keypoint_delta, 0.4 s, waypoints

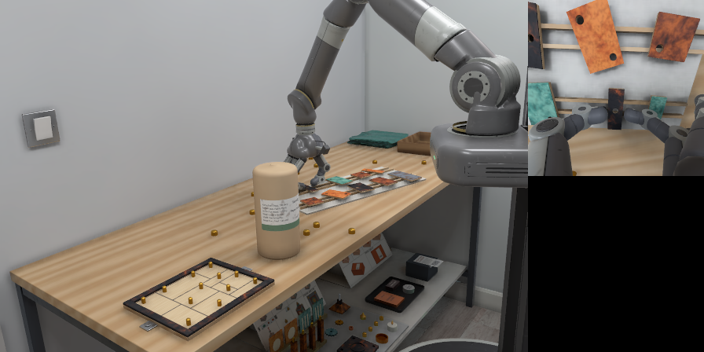R 114 489 1521, 1 100 1, -85 1 -53, 24, tips 0 -25 158, 30 124 157, 0 23 160, -30 125 157. Base. Camera 510, -2 28 96, 100 5 0

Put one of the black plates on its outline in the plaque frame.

R500501500496500498504500503t500504500i500500500m500496500 B500500500
